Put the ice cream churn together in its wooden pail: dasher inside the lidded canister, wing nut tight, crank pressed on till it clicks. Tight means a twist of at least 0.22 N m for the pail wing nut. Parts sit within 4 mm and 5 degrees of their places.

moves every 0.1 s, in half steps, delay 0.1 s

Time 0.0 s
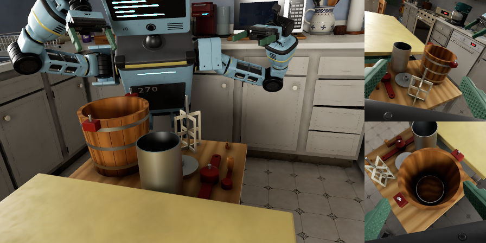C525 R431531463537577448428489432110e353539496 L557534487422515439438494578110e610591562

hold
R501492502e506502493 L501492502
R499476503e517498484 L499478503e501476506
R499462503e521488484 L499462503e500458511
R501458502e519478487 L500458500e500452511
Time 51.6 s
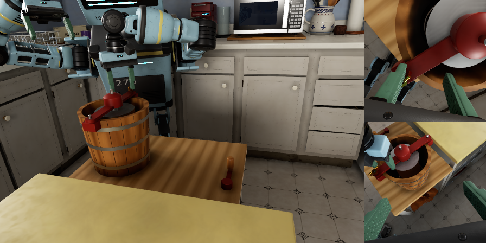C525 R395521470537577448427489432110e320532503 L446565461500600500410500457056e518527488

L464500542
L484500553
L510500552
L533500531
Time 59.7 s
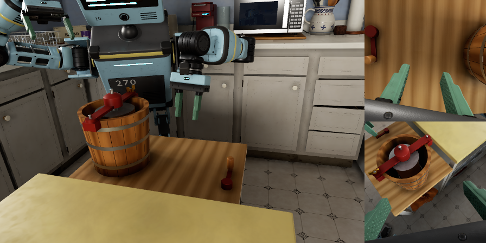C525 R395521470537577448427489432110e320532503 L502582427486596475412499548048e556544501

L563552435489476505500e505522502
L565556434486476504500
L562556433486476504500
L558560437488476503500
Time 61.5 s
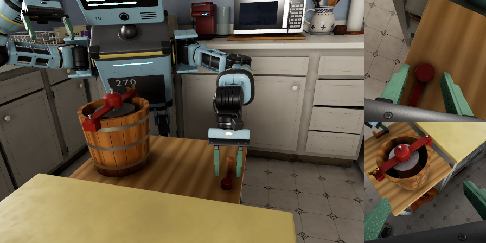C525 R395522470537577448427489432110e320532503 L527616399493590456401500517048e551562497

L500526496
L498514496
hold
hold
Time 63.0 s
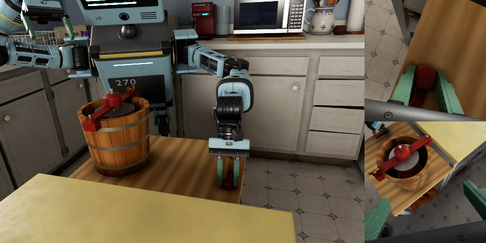C525 R395522470537577448427489432110e320532503 L527620398493590457401500517031e550563497

L473436514
L456426524
L443422529
L436426533e505458502
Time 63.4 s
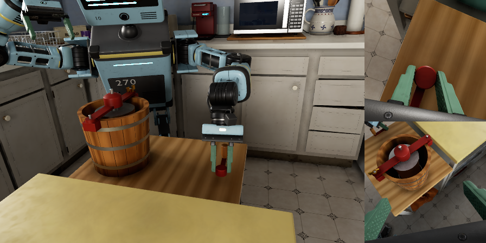C525 R395521470537577448427489432110e320532503 L521608401493590456401500516031e552558498

L429428533
L428430536
L427432537
L427432537
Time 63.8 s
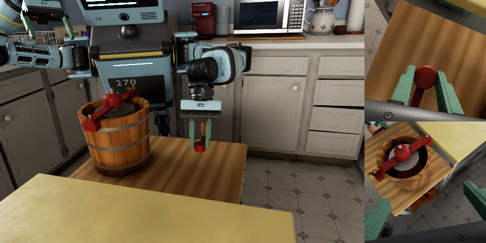C525 R395521470537577448427489432110e320532503 L505590409493589456401500516031e551548497

L426434535
L426434535
L428436536502502499500
L425436537
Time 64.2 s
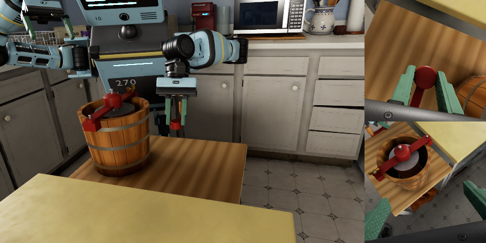C525 R395521470537577448427489432110e320532503 L488576417493590456401500516031e545540495

L425436537
L425440537e456456489
L423444538e455456492
L421446539
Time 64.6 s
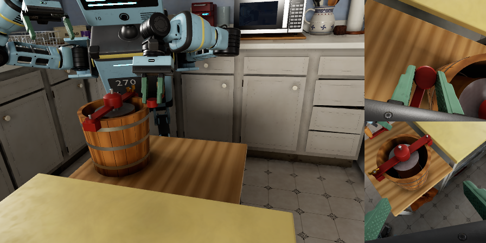C525 R395521470537577448427489432110e320532503 L472562426493590456401500517031e536531492

L417450541
L416454542
L419466540
L427482537
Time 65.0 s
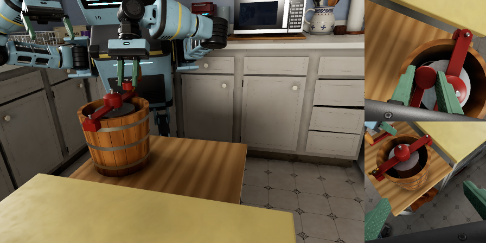C525 R395522470537577448427489432110e320532503 L454552435493590456401500517031e523524491

L446502526
L470518516
L488518507
hold
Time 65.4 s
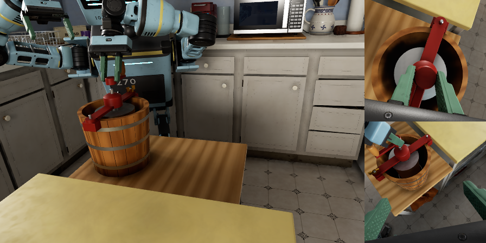C525 R395522470537577448427489432110e320532503 L444552440493590456401500517031e518524490

hold
hold
L501510497
L501520497
L501524497
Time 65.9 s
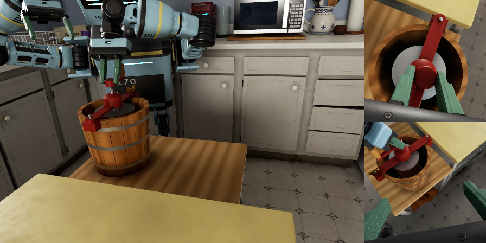C525 R395521470537577448427489432110e320532503 L443554440492590456401500517031e518524489

L502524499
L501528502
L500530500
L500538500
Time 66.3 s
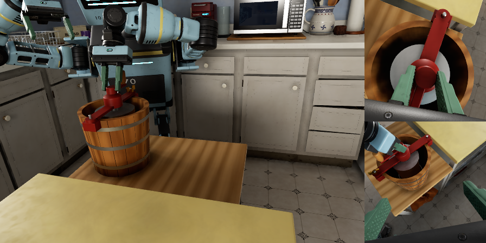C525 R395521470537577448427489432110e320532503 L444559439492589455401500517031e519527489

L500548500
L500546500
L500538500
hold
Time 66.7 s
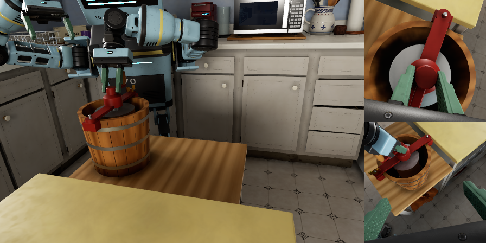C525 R395521470537577448427489432110e319532503 L444560439493588453401501516031e520528488

hold
L500528500
L500516500
L500506500
L500496500
L500494500
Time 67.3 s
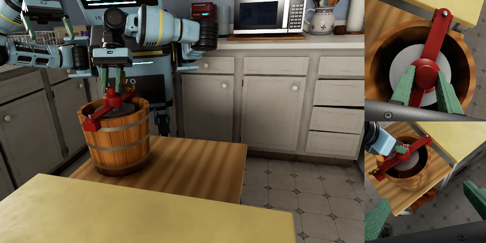C525 R395522470537577448427489432110e320532503 L444560439493589455401501517031e519528489

hold
hold
L500494500502500504517
hold
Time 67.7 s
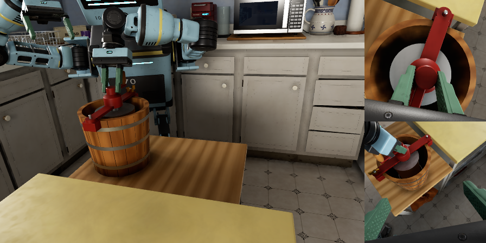C525 R395521470537577448427489432110e320532503 L444560439493590456401500517037e519528488

hold
L500502500
L500494500
L500476500
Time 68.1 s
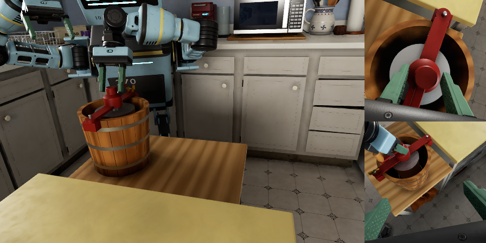C525 R395521470537577448427489432110e320532503 L444559439492590457401499517048e519527489

L510458502500504500500
L525446507501510497500
L547446512504516498522e541476519
L569454518504520498500
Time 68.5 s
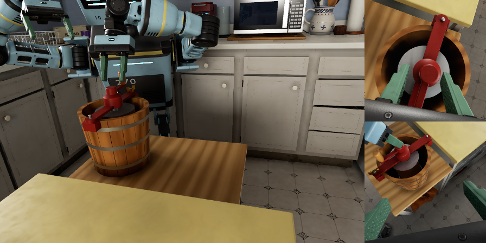C525 R395522470537577448427489432110e320532503 L449548441490590458403500523055e523523491

L584466522504520498500
L587472523504520498500
L584480522504518498500
L581484521504516498500
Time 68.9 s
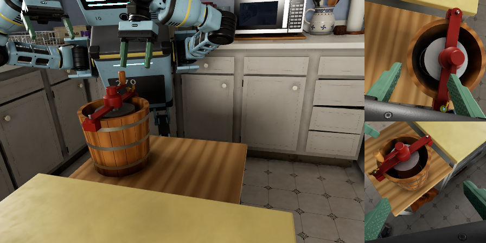C525 R395521470537577448427489432110e320532503 L465542445485591462407500536070e536523495

L570488520502514499500
L550492515502508499500
L529496507
hold
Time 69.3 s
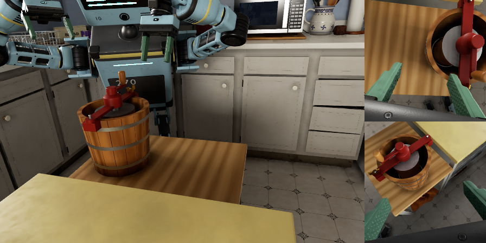C525 R395521470537577448427489432110e320532503 L479540449482592465410500544070e548525501

L503500501
hold
L500500500
L499500498500502500500
hold
